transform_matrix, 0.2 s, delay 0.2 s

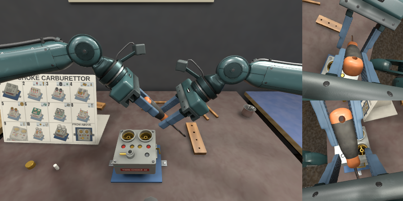R 408 -36 238, -1 72 -70, 100 0 -2, 50. L 408 -4 272, -2 -67 -74, -98 -13 14, 31. Base. Head 0 37. Camera 116 0 518, 80 0 -60, 0 -100 0
right matrix: 0.012 1.000 -0.011 0.408 0.698 0.000 0.716 -0.036 0.716 -0.017 -0.698 0.238; gripper: 0.050
left matrix: 0.187 -0.982 -0.019 0.408 -0.731 -0.126 -0.671 -0.004 0.656 0.140 -0.741 0.272; gripper: 0.031
base: 0.000 0.000 0.000
head: -0.002 0.646

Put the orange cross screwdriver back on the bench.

right matrix: 0.012 1.000 -0.011 0.407 0.698 0.000 0.716 -0.036 0.716 -0.017 -0.698 0.237; gripper: 0.000
left matrix: 0.187 -0.982 -0.019 0.408 -0.730 -0.126 -0.672 -0.004 0.657 0.140 -0.741 0.273; gripper: 0.000
